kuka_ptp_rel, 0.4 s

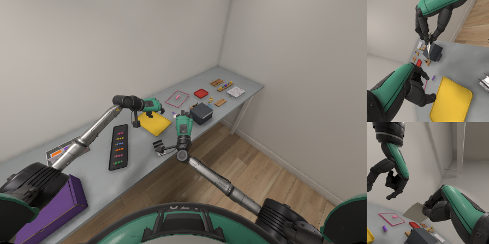R joints 12 10 -52 86 85 51 -73, 525 15 182, 91 2 -42, 42 1 91, 0, tips 15 39 124, 21 49 125, 4 51 126, -12 47 121, -27 49 109. L joints 31 33 -33 88 -121 53 127, 568 149 151, 38 5 -93, -38 92 -10, 26, tips 15 -19 125, 16 -76 126, 6 -43 74, -10 -40 66, -22 -39 60. Torso joints 385. Base. Head 0 48. Camera 87 -1 641, 66 0 -76, 0 -100 0

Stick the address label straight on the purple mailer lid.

R: PTP_REL {A1 -0.01, A2 -0.05, A3 -0.03, A4 0.00, A5 -0.03, A6 0.03, A7 -0.06}
L: PTP_REL {A1 -0.06, A2 0.08, A3 0.05, A4 0.06, A5 0.08, A6 -0.02, A7 -0.04}
L: GRIP(26.3)
SET_base({forward -19.8, left 24.9, turn_left 3.70})
